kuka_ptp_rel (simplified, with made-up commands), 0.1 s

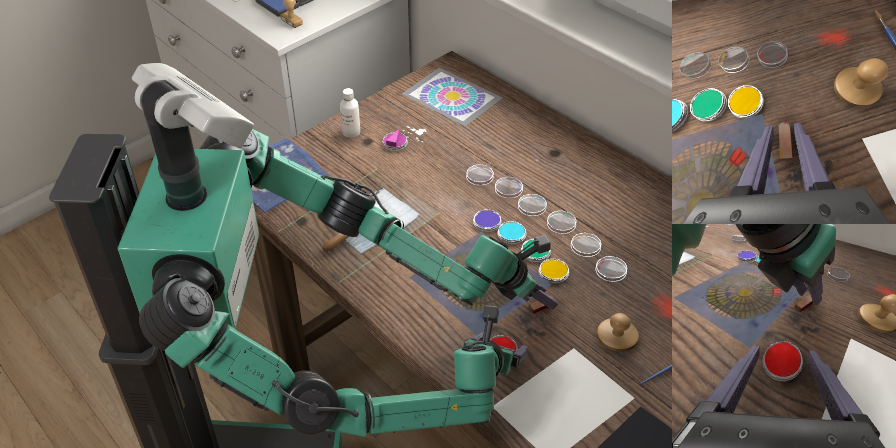R joints 48 15 -46 44 -90 56 -74, 587 33 25, 23 73 -64, 95 -30 0, 71. L joints 54 5 -56 49 9 -73 -106, 673 158 25, 51 32 -80, 53 -85 0, 30. Torso joints 711. Camera 518 -1091 1438, -14 71 -69, 99 12 -8

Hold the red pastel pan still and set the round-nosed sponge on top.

R: PTP_REL {A1 -0.02, A2 -0.15, A3 -0.04, A4 -0.19, A5 0.00, A6 -0.11, A7 -0.10}
L: PTP_REL {A1 0.05, A2 -0.05, A3 -0.08, A4 -0.40, A5 0.25, A6 0.50, A7 -0.45}
